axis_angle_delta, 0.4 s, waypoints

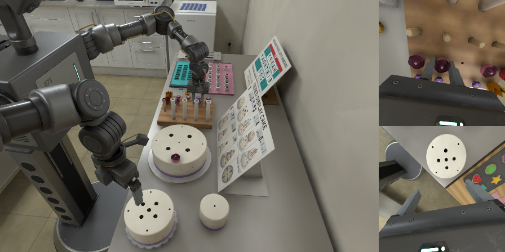R 432 -282 1044, 0 0 -100, 91 -42 0, 110. L 540 409 856, 0 0 -100, -100 0 0, 33. Base. Camera 670 -595 1579, -13 74 -66, 98 17 0

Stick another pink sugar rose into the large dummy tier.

right position: 0.0 0.0 0.0
left position: 0.3 -1.6 9.5; gripper: 3.0
base: 0.0 0.0 0.0
